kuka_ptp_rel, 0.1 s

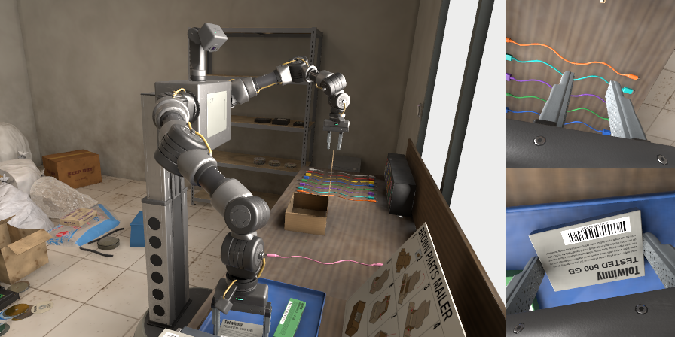R joints 80 62 -114 50 -61 17 -12, 460 -689 31, 0 0 -100, -100 -8 0, 102. L joints 117 25 -125 83 -70 27 -123, 597 270 271, 0 0 -100, -100 -2 0, 35. Torso joints 835. Base. Camera 637 -1297 611, -25 93 -29, 96 27 3

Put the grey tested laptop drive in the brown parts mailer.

R: GRIP(96.0)
